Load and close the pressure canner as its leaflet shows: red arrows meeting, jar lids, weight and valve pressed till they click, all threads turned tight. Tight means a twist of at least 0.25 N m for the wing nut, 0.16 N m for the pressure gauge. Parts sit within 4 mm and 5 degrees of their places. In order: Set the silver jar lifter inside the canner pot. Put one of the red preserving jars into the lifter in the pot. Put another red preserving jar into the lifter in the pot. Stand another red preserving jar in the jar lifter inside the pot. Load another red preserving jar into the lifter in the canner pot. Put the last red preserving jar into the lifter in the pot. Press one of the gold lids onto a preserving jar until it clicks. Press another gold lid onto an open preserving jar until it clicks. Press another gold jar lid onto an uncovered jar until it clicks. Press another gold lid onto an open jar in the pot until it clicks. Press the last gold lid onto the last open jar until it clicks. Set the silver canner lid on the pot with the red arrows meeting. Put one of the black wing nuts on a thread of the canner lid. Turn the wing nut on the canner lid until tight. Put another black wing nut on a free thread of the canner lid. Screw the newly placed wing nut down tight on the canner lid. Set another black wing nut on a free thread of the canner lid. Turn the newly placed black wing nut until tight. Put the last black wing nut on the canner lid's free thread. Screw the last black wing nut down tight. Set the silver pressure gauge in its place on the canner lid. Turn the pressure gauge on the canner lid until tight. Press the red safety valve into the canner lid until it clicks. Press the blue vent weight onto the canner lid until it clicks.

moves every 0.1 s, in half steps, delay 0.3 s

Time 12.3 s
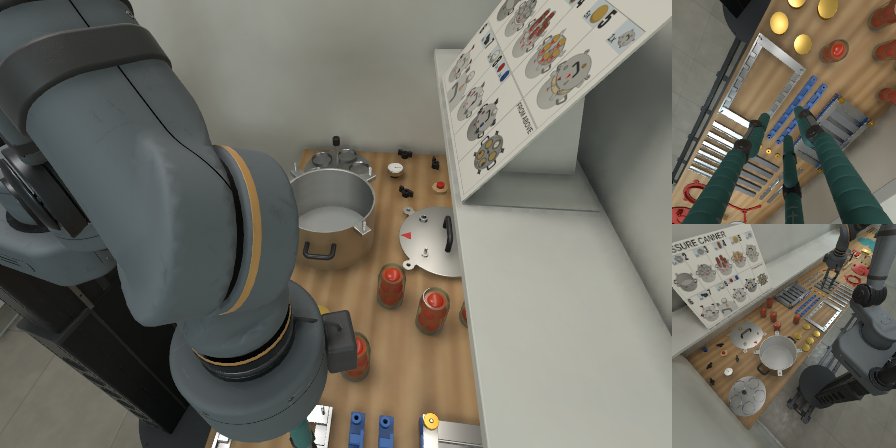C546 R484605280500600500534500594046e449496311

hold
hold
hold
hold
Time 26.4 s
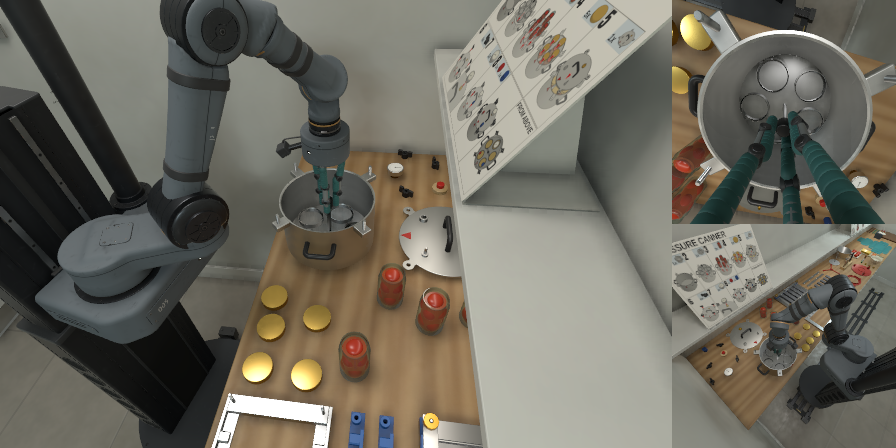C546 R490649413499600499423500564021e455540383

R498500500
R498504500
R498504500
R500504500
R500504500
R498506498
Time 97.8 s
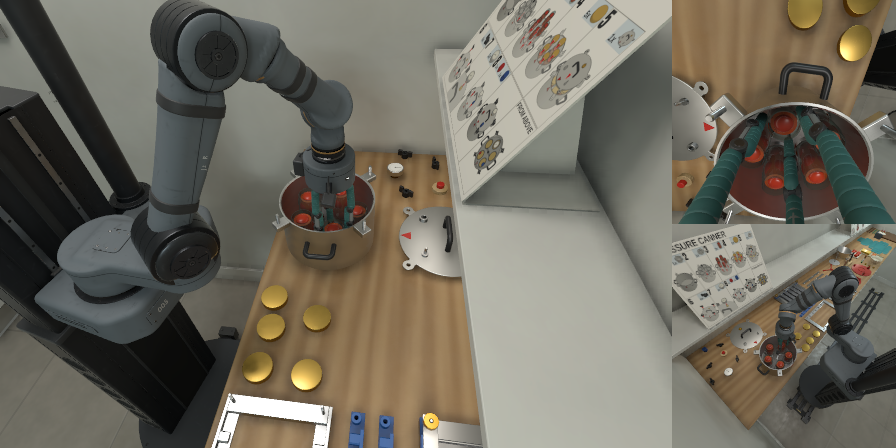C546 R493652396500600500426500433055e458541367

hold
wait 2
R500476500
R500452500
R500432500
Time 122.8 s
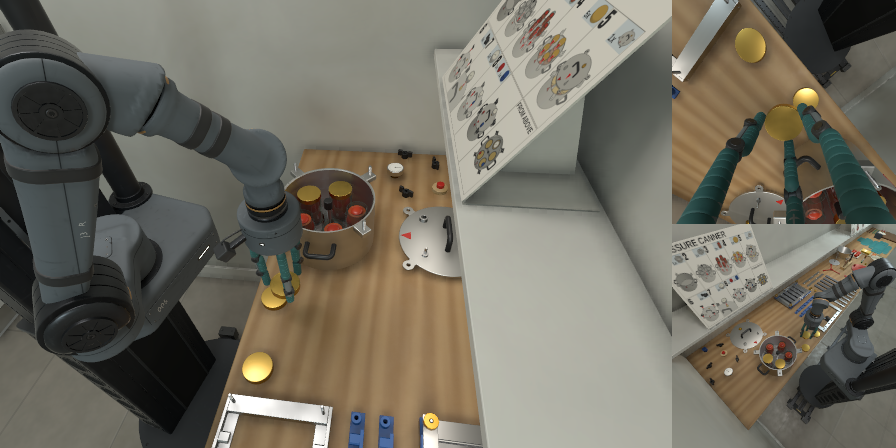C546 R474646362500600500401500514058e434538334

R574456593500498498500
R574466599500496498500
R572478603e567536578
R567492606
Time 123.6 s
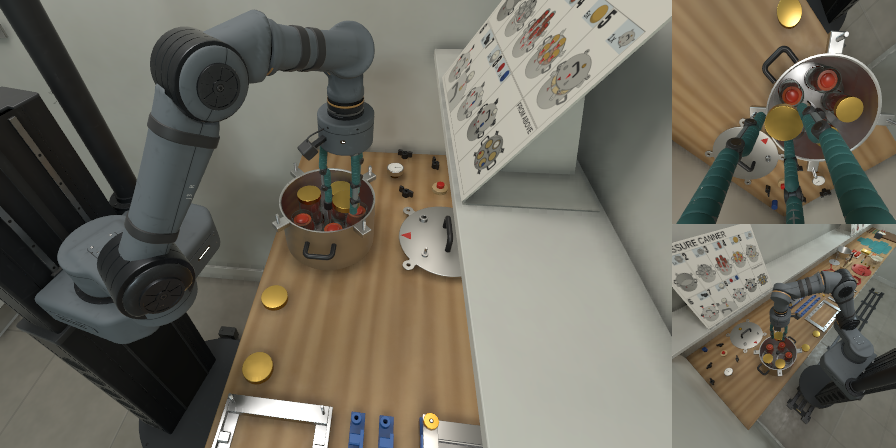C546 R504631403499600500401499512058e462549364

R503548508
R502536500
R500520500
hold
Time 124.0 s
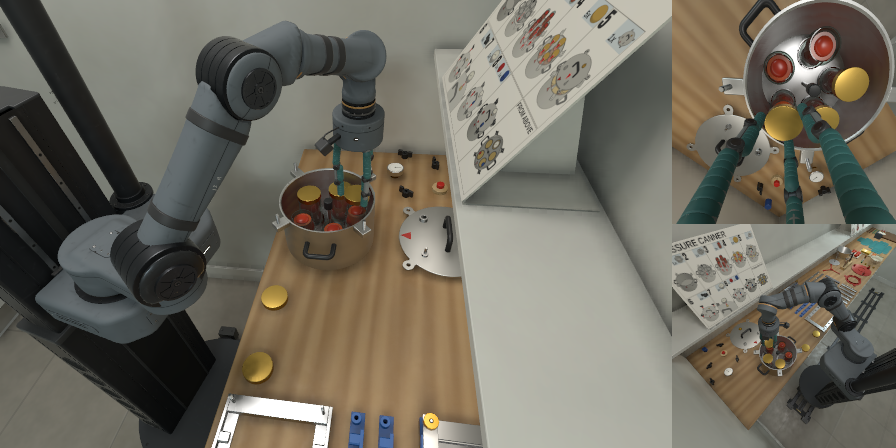C546 R507640411499600500401499512058e466554371

hold
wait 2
R498510500
R498518500498500500500
R498520500
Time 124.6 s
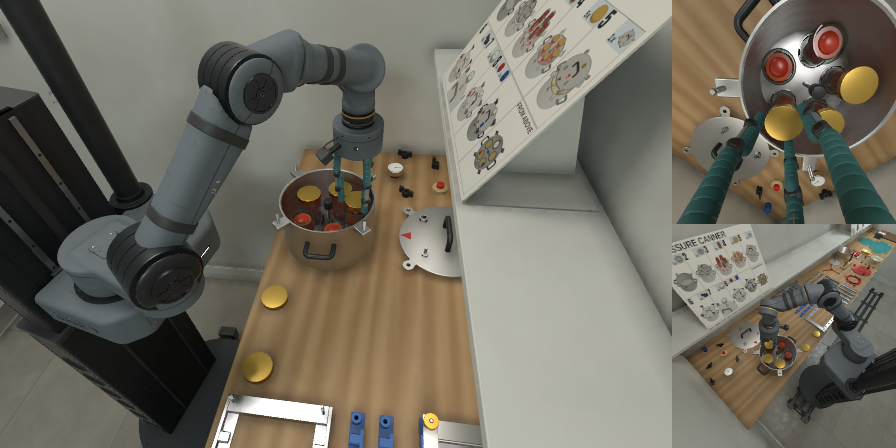C546 R508643411500600501401500512058e467556371

R500518500
R500516500
R500514498
R500514500
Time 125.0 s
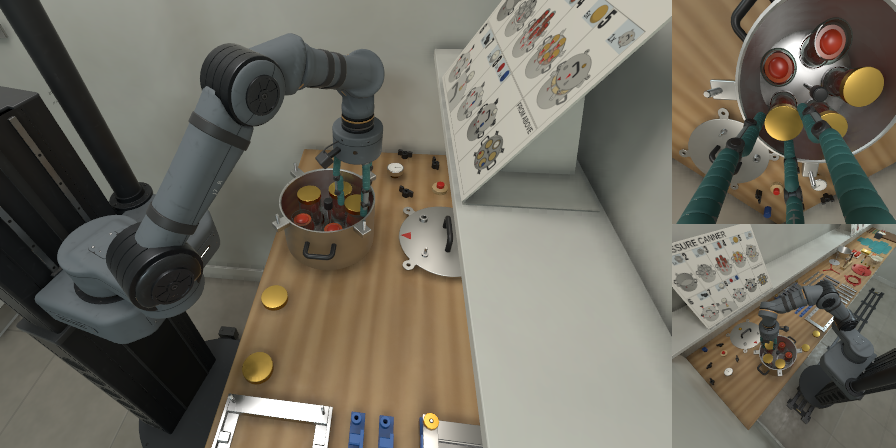C546 R507647411500600500401500512058e467557372

R500516500
R500520500
R500526500
R500528500
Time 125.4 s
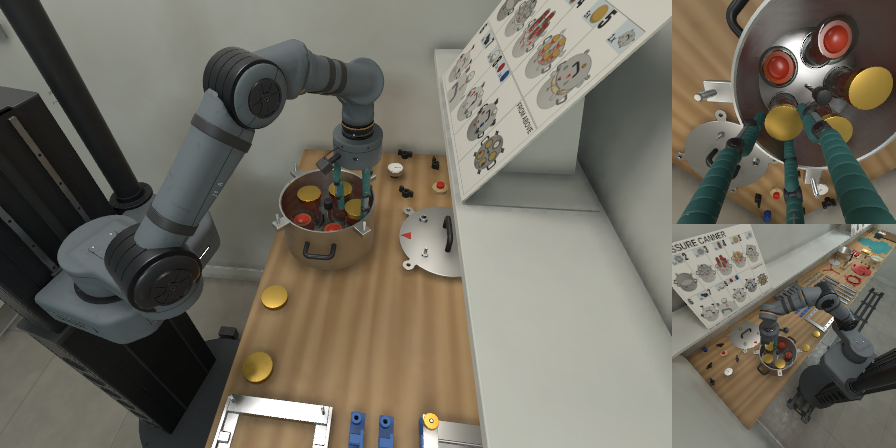C546 R507649411500600500401500512058e467558372

R500526500500500502500
hold
hold
R500512500498500502510
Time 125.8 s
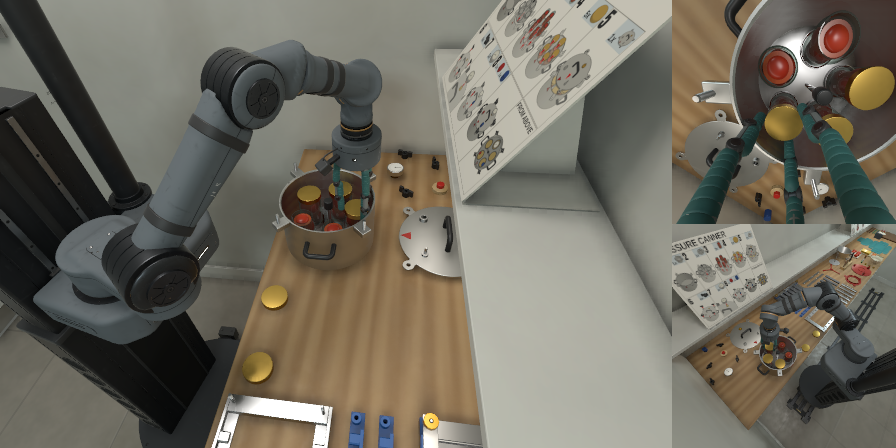C546 R507650411501600500401501513058e467558372

R500502500498500502507
R502496502
R500492500
R500496500
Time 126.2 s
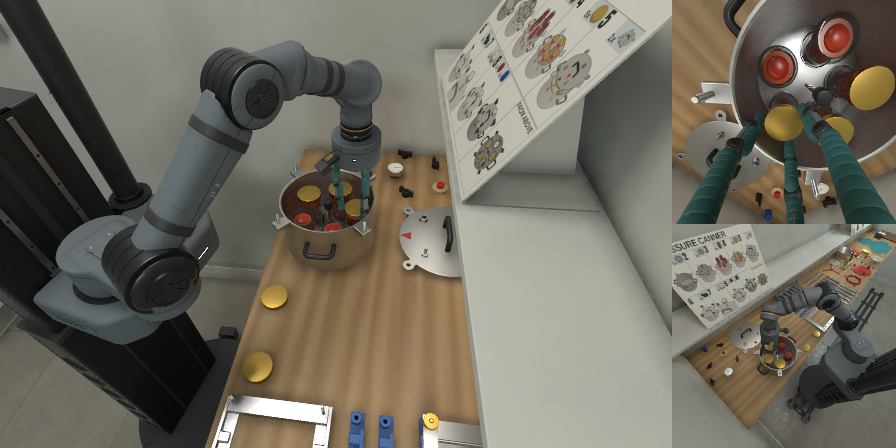C546 R507651411501600500401501513060e467558372

hold
hold
hold
R500476500
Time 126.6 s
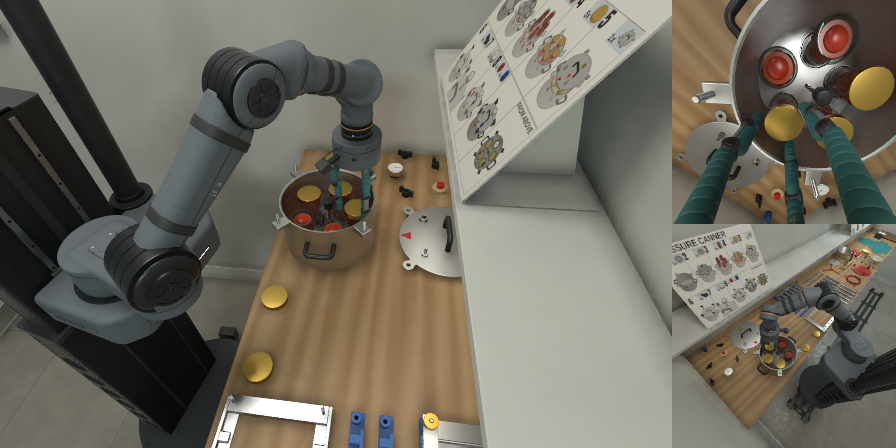C546 R507650411500600500401500513065e467558372

R502450500
R506432496502498500500
R519432487502496498500
R554456463503494492500
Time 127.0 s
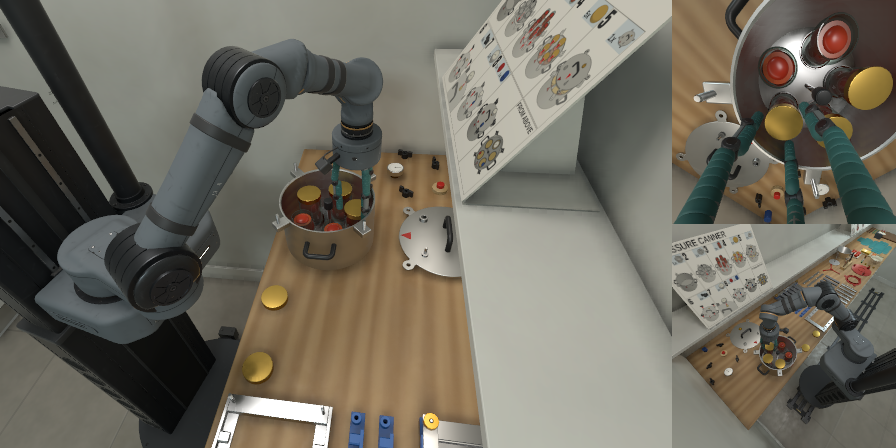C546 R507648411500600500401500513065e467557372

R584484439503490488500
R590502415503488488500e525512449
R574510402503486488500
R535518394501486492500
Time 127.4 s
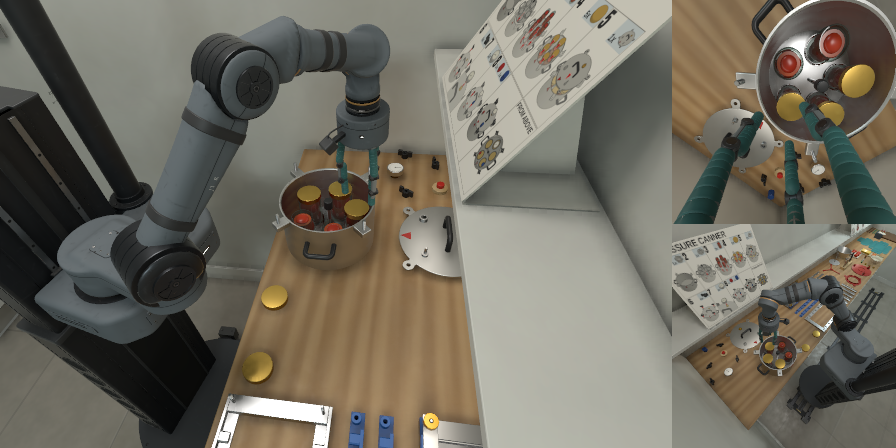C546 R515635406505600502400504509065e468553366

R493526391498484496500
R452530403498484500500
R423530413498486506500
R409530424497488508500
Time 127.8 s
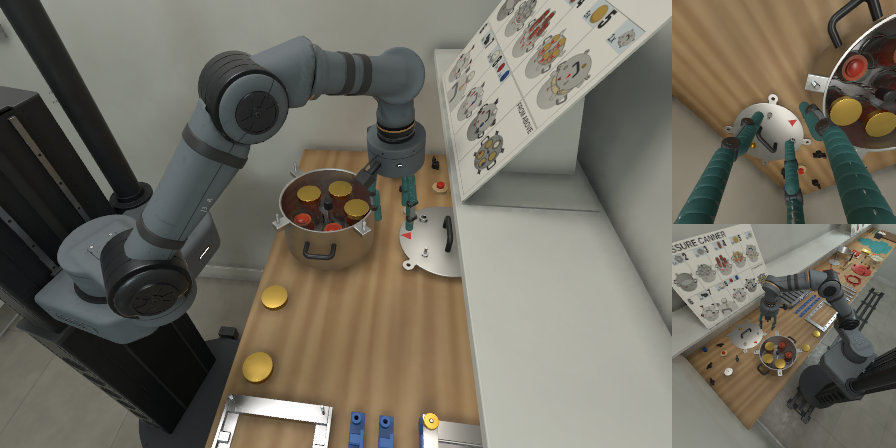C546 R528637386510599504401510500065e470553355

R402532428497490508500
R400532428497490508500
R402532428498488506500
R404534428498488506500
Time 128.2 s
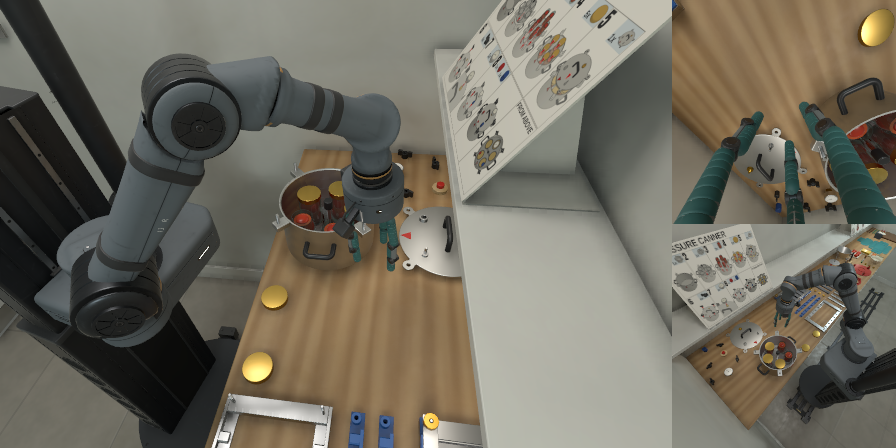C546 R513644367508600503401508488065e458548341

R404534428498490506500
R406534428498490506500
R406534430498490504500
R410532438498490504500e448496473
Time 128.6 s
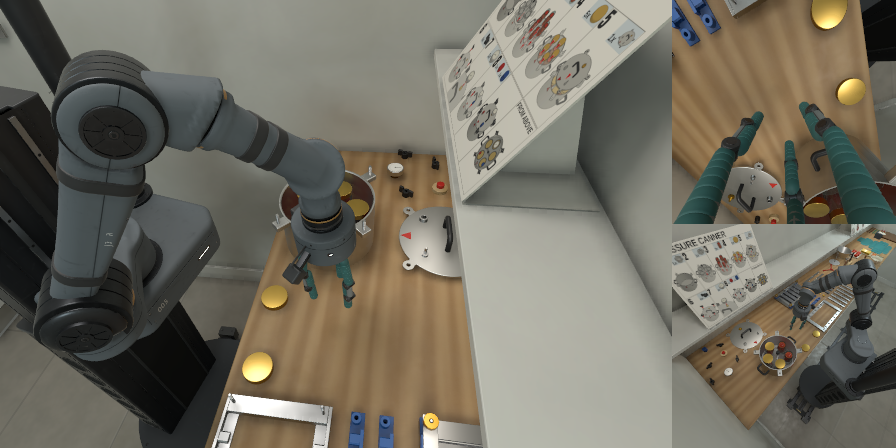C546 R491651351504600502402505479065e444543332

R415528443498490504500
R427522451498492504500
R444518462498494504500
R460514473e479502491
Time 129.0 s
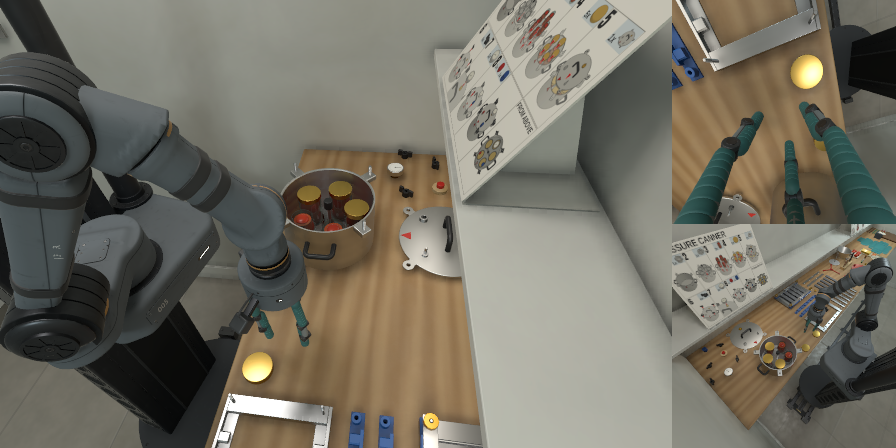C546 R471659336502600501404502471065e432541324

R471510482500498502500e482504493
R485504491e490504497
Re498500500
hold
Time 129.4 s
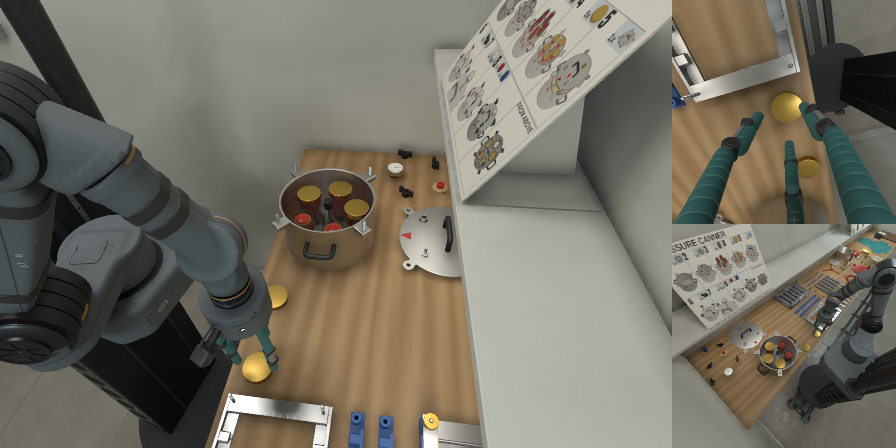C546 R458663327500600500406500467065e425541321

hold
hold
R500510500500500500510
R502520500
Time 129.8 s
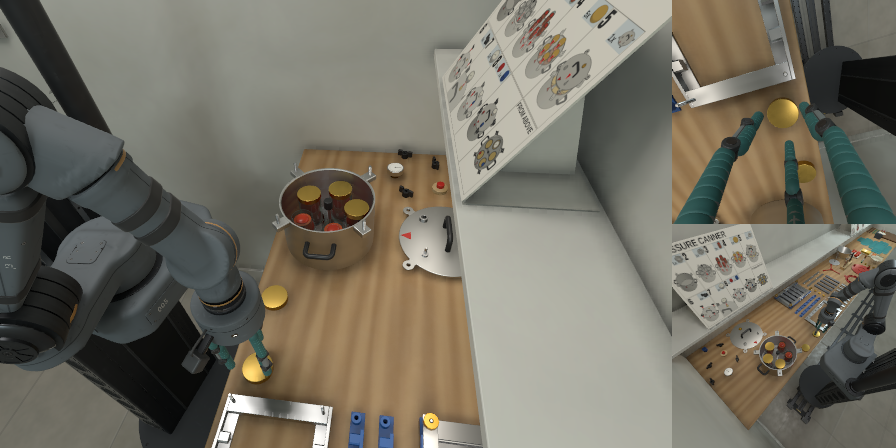C546 R456664326500600500406500466065e423541321

R502526500e514518505
R502528500e514520505
R500526500
R502522500
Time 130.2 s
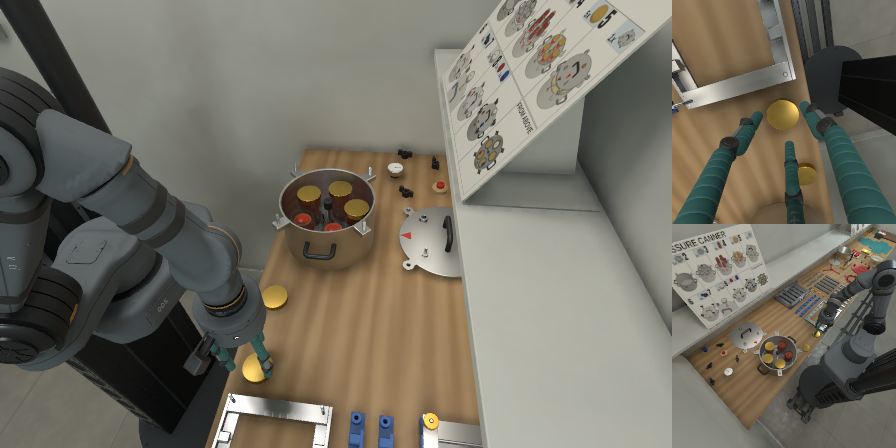C546 R456667326500600500406500466074e426543321

R502516500
R500510500
R500506500
hold
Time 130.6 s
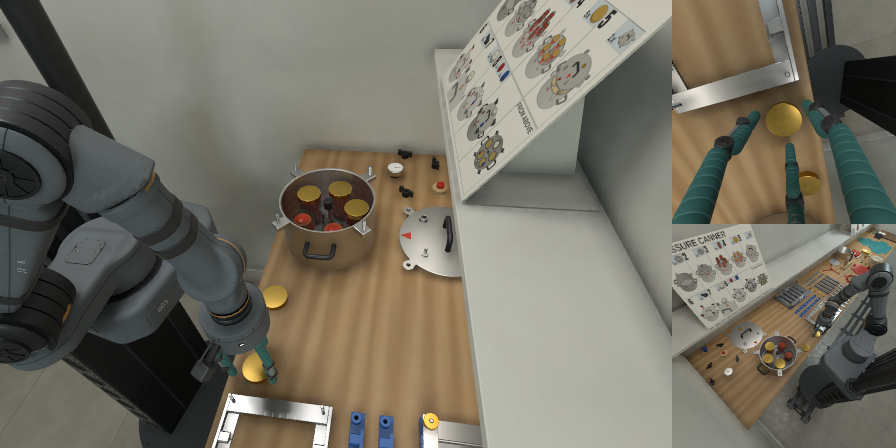C546 R456672326500600500406500466075e430546322

hold
hold
R500502500498500500472
R500504500
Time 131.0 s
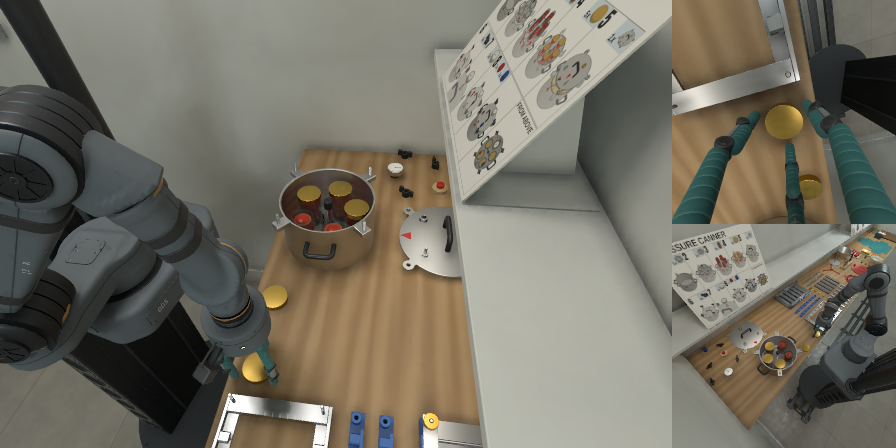C546 R456673326500600500406500466075e430547322

R500504500
hold
hold
hold
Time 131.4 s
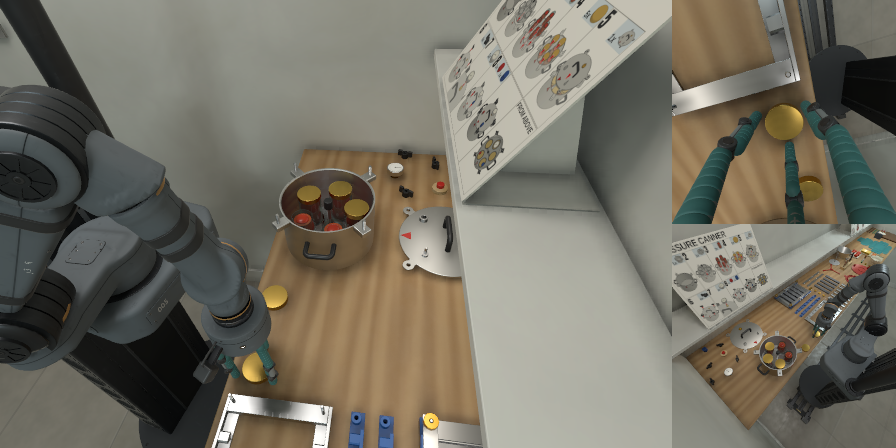C546 R456674326500600499406500466067e431547322

R500476500
R502448504500498500500
R508432525500486500500
R519426551500470502500
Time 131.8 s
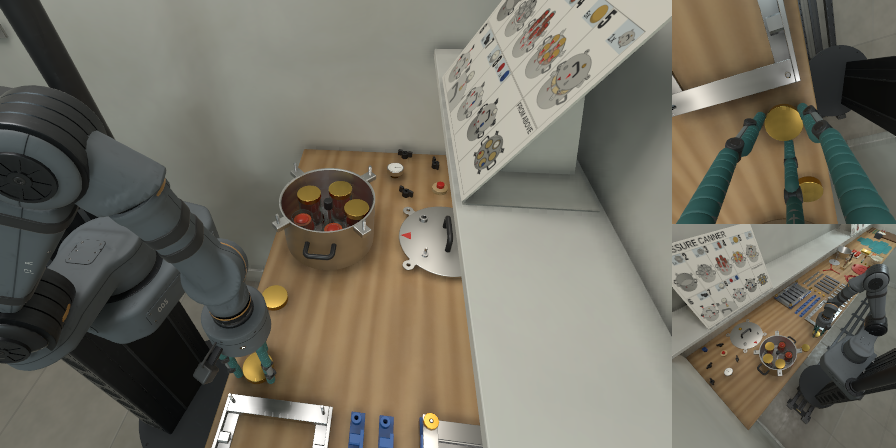C546 R456672326500600499406500466058e429546322

R529426578500460502500
R534430594500456502500
R534434602500456502500
R535436604502456500500
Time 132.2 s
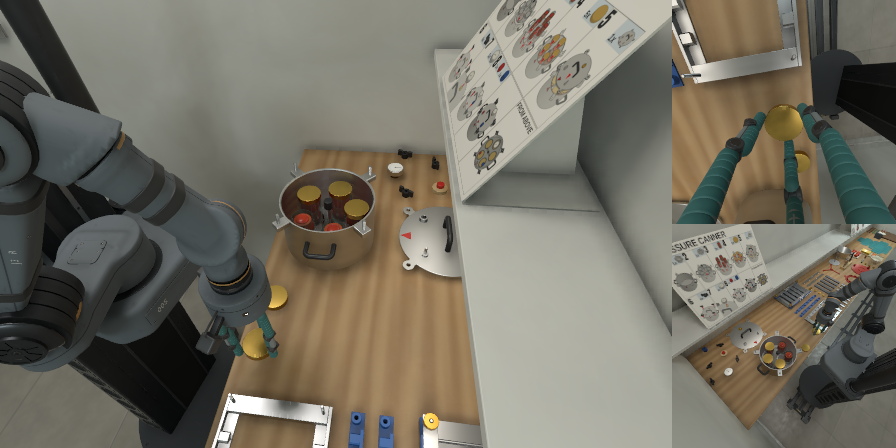C546 R459658333501600499412500452058e423540323

R535438604502456500500
R533442606502456502500
R533448610500456500500
R531454614500454500500e544514559
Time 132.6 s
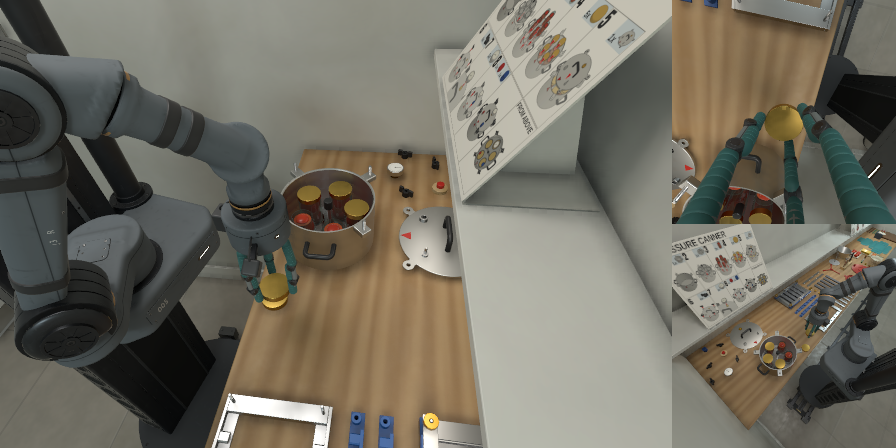C546 R467643355501600499432500426058e424537328

R524468620502452500500
R516486621502450500500
R509504619502450498500
R502522602502454498500
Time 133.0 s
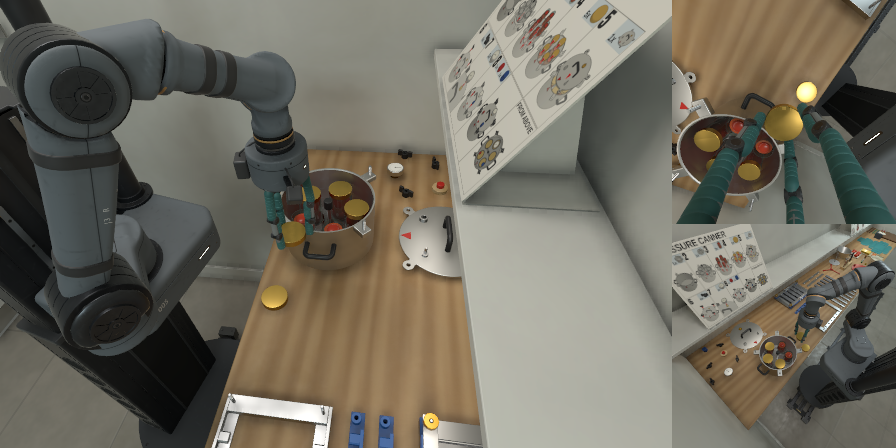C546 R474632379500600499461499408058e433539339

R498540564502470498500
R498552528502486500500
R497546508
R500534500
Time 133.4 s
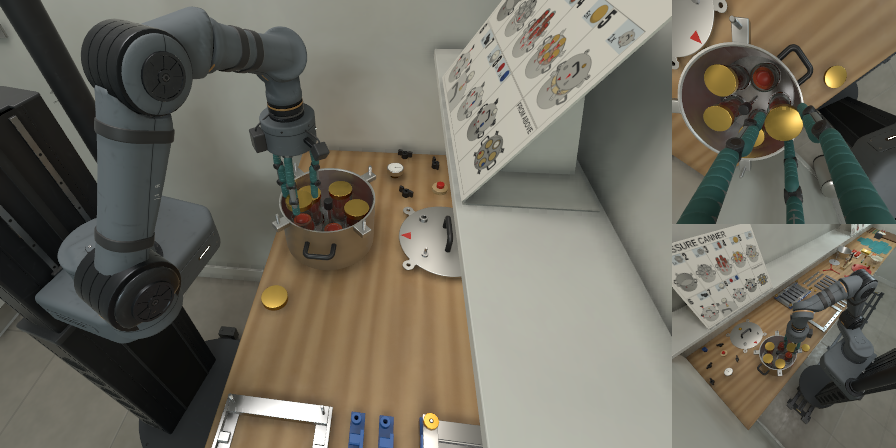C546 R475634403500600499495499400058e443543355

R500518500
hold
hold
hold
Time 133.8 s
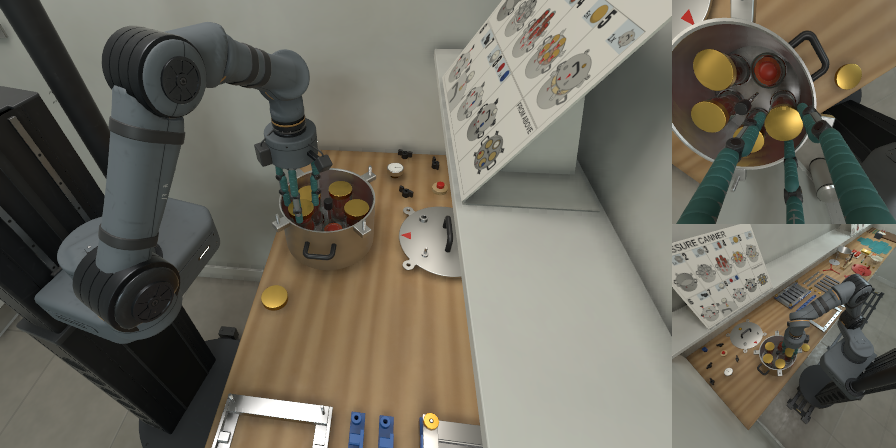C546 R475644405500600500499500400058e445546360

hold
R500510500
R500518500
R500520502
R500518500
R500516500
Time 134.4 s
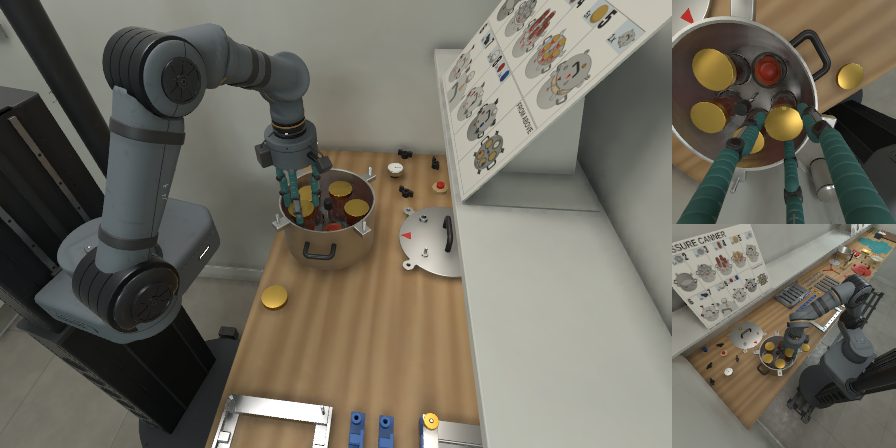C546 R475644405500600500499500400058e445547360

R500514500
R500514500
R500516500500498498500
R500520500
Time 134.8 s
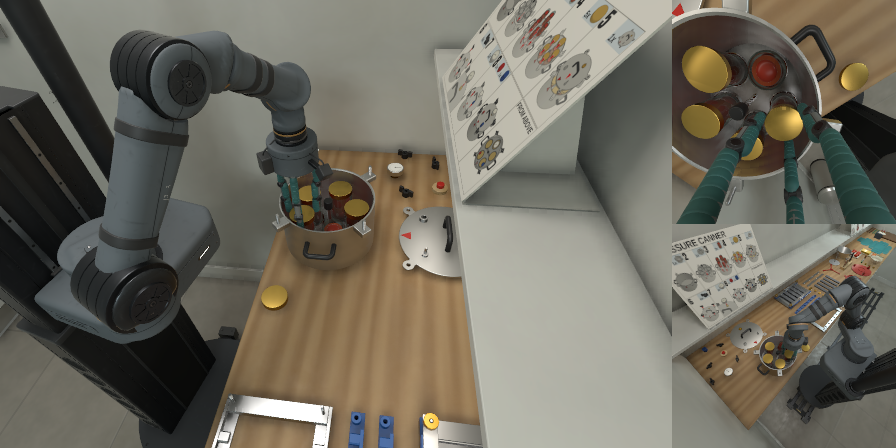C546 R475648405500600500499500400058e446548362

R500526500
hold
hold
hold
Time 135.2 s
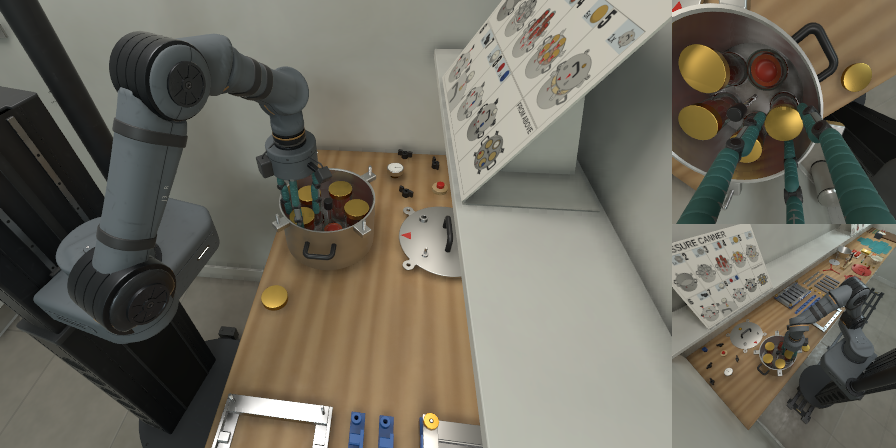C546 R475650405501600500499500400058e446548362

R500508500498500502510
R502498500498500502507
R500496500
hold
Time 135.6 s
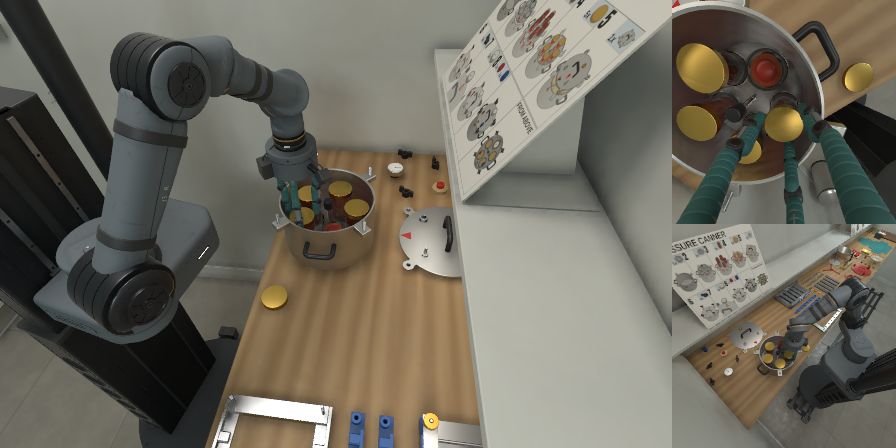C546 R475651405501600500499500400058e446549362

hold
hold
R502500500
hold
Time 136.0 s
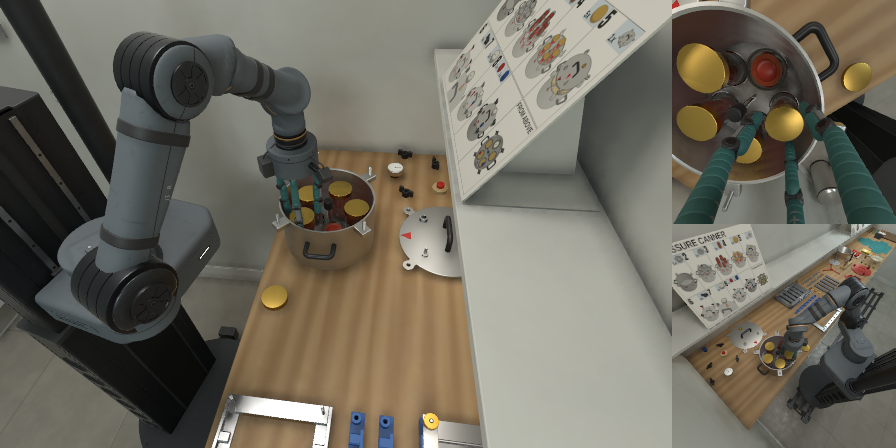C546 R475650405500600500499500400065e446548362

hold
R500476500
R500450498
R503432492502502496500e480484471
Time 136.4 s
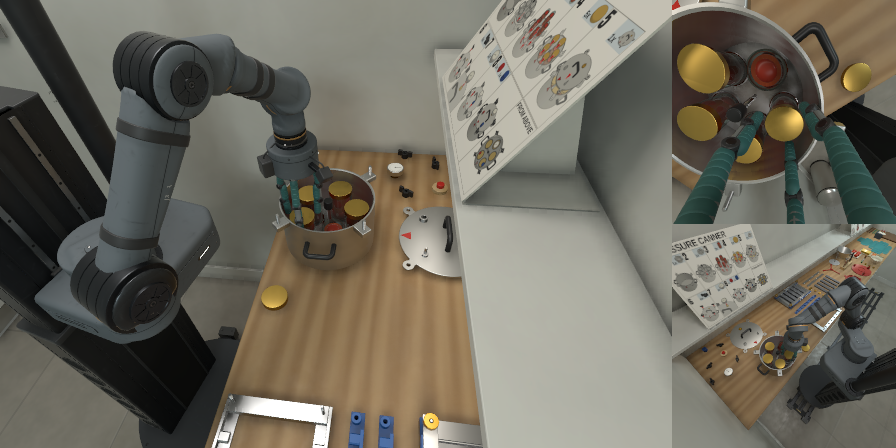C546 R475650405500600500499500400065e446548362

R507432480504506494500e475480458
R520456443511514489500
R530488406513520483500
R509510386511518487500
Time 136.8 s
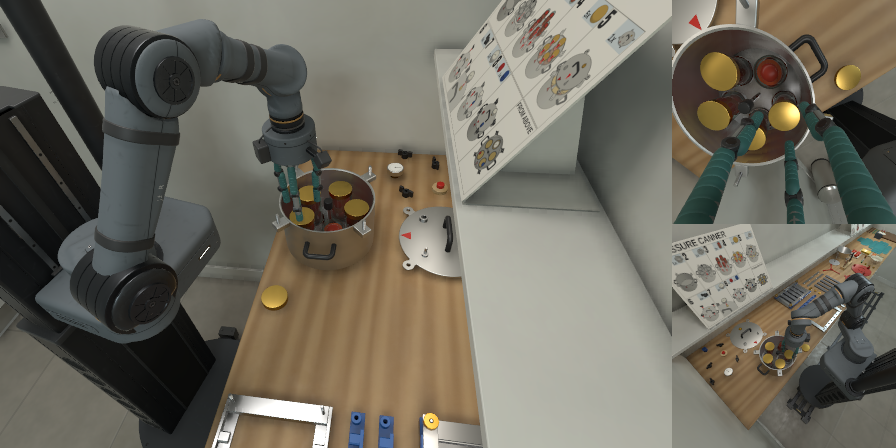C546 R476637403503600502497502400065e442544356

R479522390504514496500
R448540409496510508500
R429556425491504515500
R432568442491500515500
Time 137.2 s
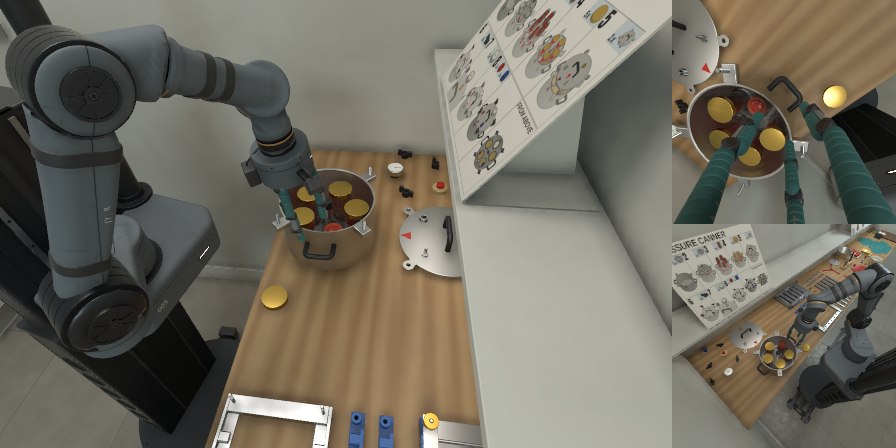C546 R478637383513599508486510402065e433540341

R443574456491500511500
R461572476494500508500
R481564491496500506500
R490550497
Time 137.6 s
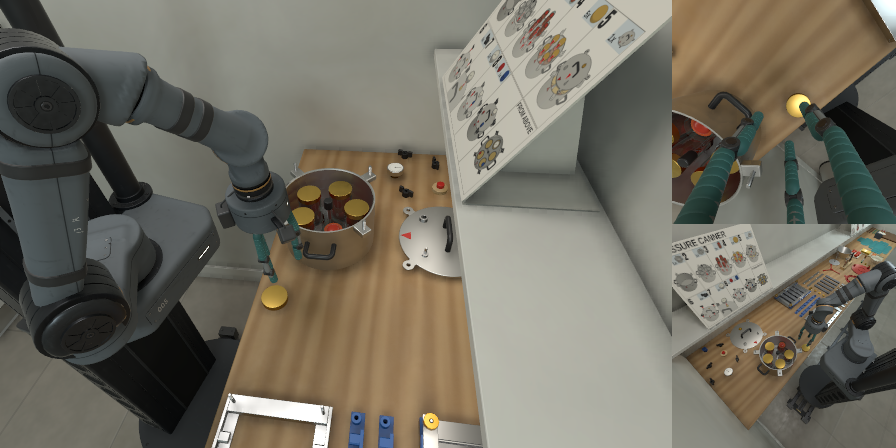C546 R463652367503600502482503402065e428539336

R496534502e511518517
R498516502
R498504500500500500500
hold
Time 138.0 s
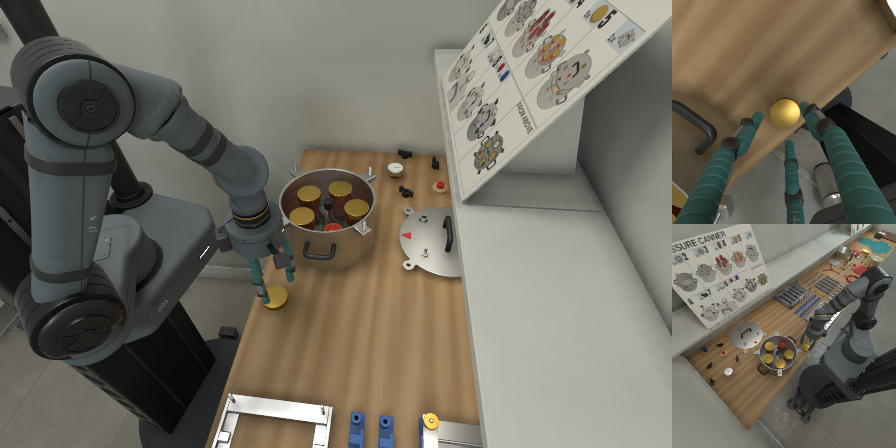C546 R460664366500600500482500402065e433543341

hold
hold
R500508500500500500510
R500518500
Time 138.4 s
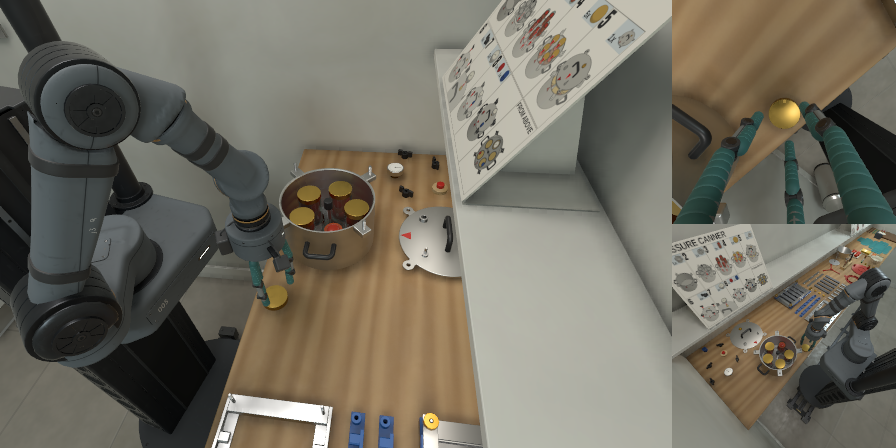C546 R460664366500600500482500402065e433544341

R498526500
R498528500
R500526500
R500522498
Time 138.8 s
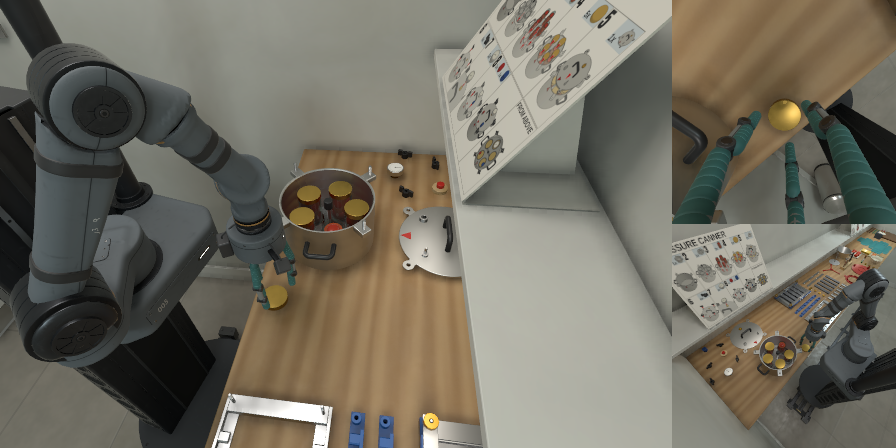C546 R460667366500600500482500402075e434545342

R500516498
R500510500
R500506502
hold
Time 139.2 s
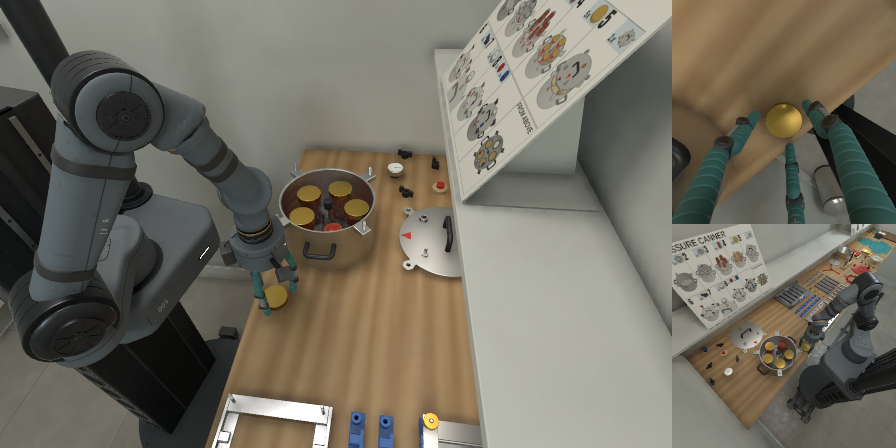C546 R459673366500600500482500402075e437548346

R500500500
hold
R500500500500500500472
R500502500
R500504500
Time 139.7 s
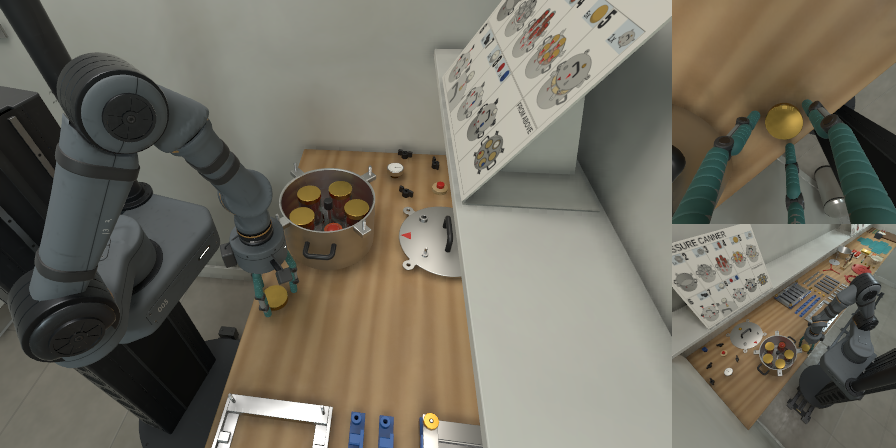C546 R459673366500600500482500402075e437549346

R500504500500500502500
hold
hold
R500478500
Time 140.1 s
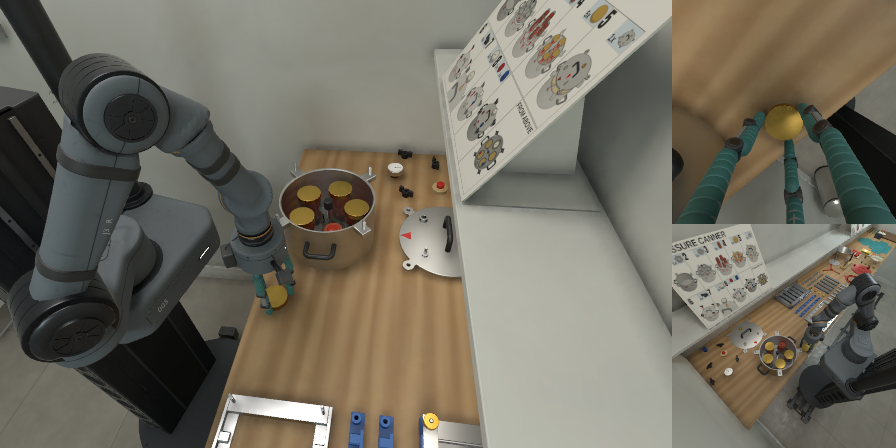C546 R459674366500600500482500402059e437549346

R500450500
R506422506500506500500
R515404515500514500500
R530396528498524502500
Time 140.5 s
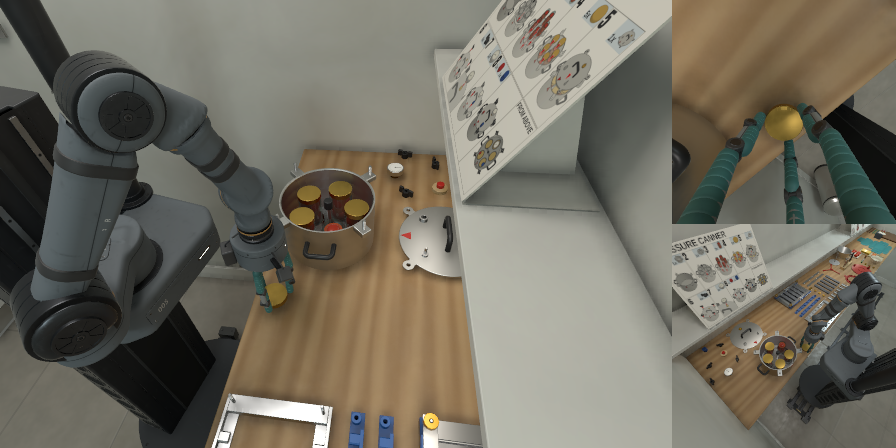C546 R460670366500600500482500402058e437548345

R544400539498530502500
R559410552498532502500
R570422563500534500500
R580442573500538500500e553520545
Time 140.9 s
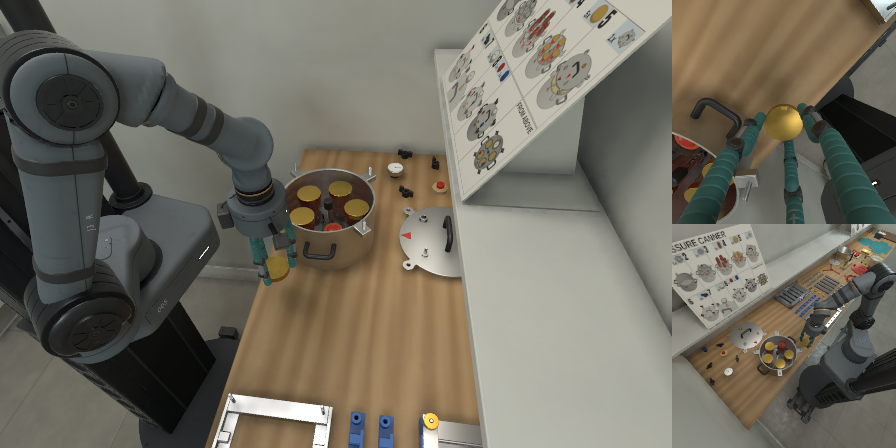C546 R466646372500600500466500406058e431539338

R585462578498540500500
R585484578500540498500
R578508571500540496500
R549534543500528498500
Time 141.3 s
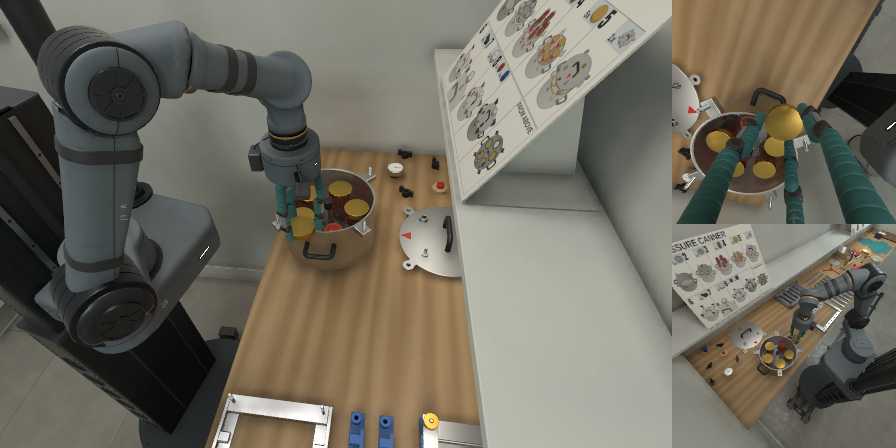C546 R482633386498600500441499419058e443543347

R521550519502514498500
R506546504
R500534500
R500518500
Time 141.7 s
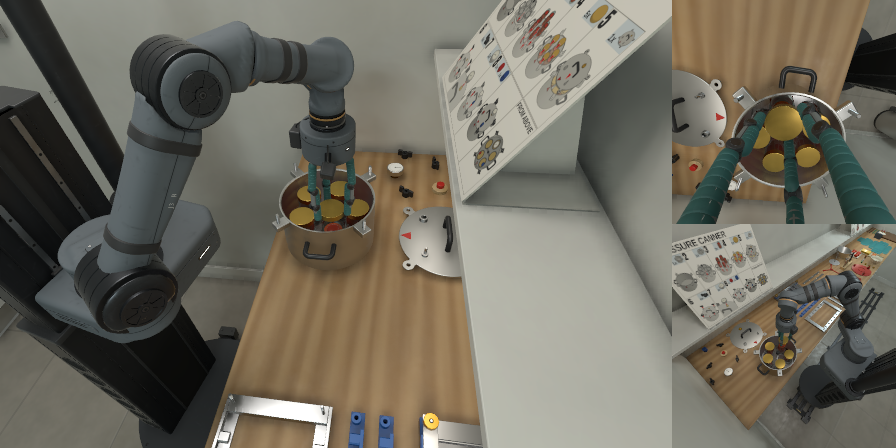C546 R493639397499600500426499433058e454549357

hold
hold
R500500500
hold
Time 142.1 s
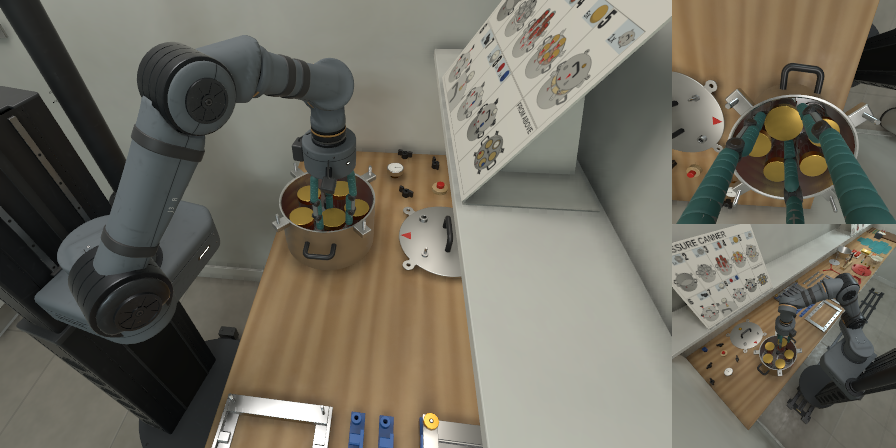C546 R493643397500600501426500433058e454550357

hold
R500510500
R498520500
R498522498
R500518498
R502514500
R502514500
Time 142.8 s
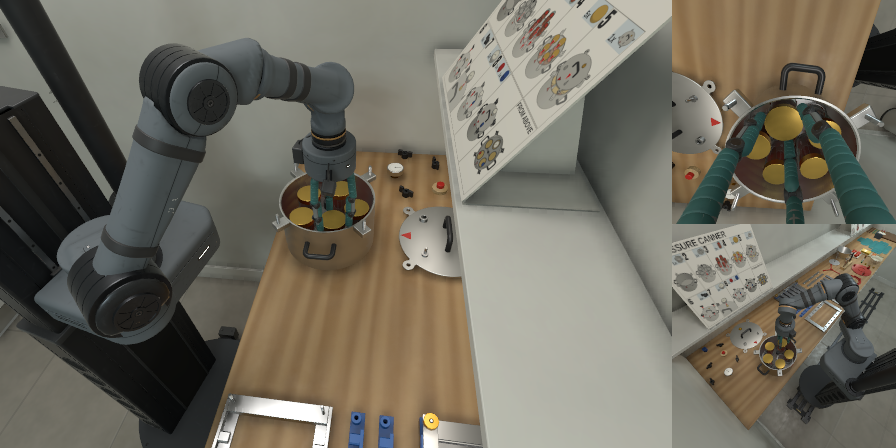C546 R493645397499600500426500433058e454551358

R500514500
R500514500
R500520500
R500526500
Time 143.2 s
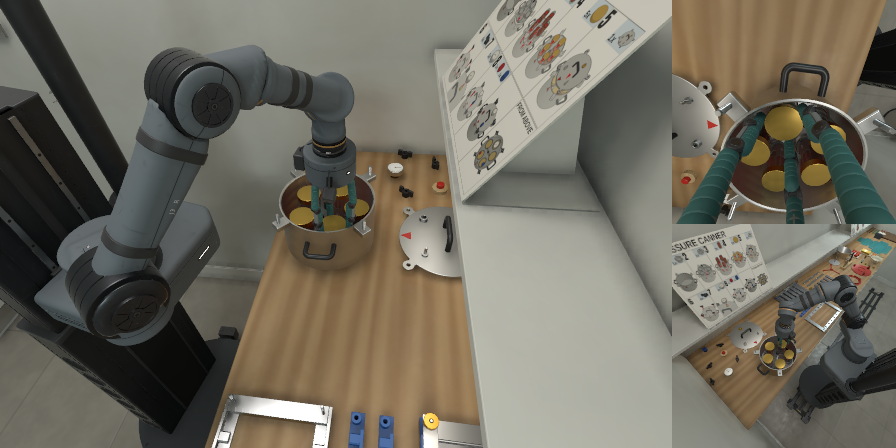C546 R493649396499600500426500433058e455552358

hold
R500524500
R500524500498500502500
hold
